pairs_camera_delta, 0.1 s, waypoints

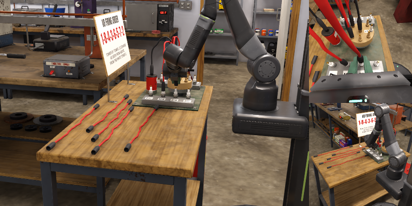R 104 -106 1859, 9 46 88, 99 6 -14, 17. Base. Camera 576, 2 -95 -30

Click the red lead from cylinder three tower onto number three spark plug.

position x=+0 y=+23 z=+7 rotation rx=-0.1 ry=+0.0 rz=+0.0 grip=-17 | base forward=+0 left=+0 turn_left=+0.0
